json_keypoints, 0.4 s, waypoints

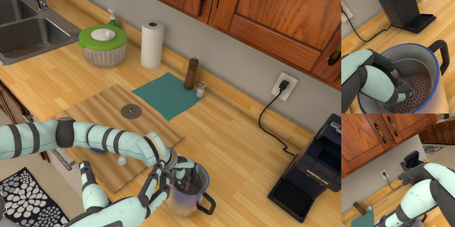R 344 -84 521, 44 84 -31, 88 -47 -3, 81, tips 13 -10 103, 18 89 104, 3 90 105. L 588 10 120, 4 -32 -95, -100 -3 -3, 18, tips 13 -24 105, 18 -56 105, 3 -53 106. Base. Camera 276 -252 813, 43 55 -71, 85 -52 11
{"right": {"points": [290.9, -185.4, 558.6, 299.2, -60.6, 522.8, 387.9, -107.9, 519.6], "thumb": [12.6, -10.3, 103.3], "index": [17.8, 89.0, 104.3], "middle": [3.4, 89.6, 105.3]}, "left": {"points": [583.8, 48.5, 233.1, 569.2, 9.3, 119.1, 607.4, 10.6, 120.1], "thumb": [13.1, -23.7, 104.8], "index": [17.7, -55.9, 105.2], "middle": [2.9, -53.3, 105.8]}, "base": [0.0, 0.0, 0.000]}

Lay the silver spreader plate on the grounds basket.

{"left": {"points": [584.0, 48.6, 248.5, 566.2, 9.2, 134.4, 610.6, 10.7, 135.6], "thumb": [13.2, -20.1, 104.8], "index": [17.7, -58.3, 105.2], "middle": [2.9, -57.8, 105.8]}, "base": [0.0, -0.1, 0.000]}
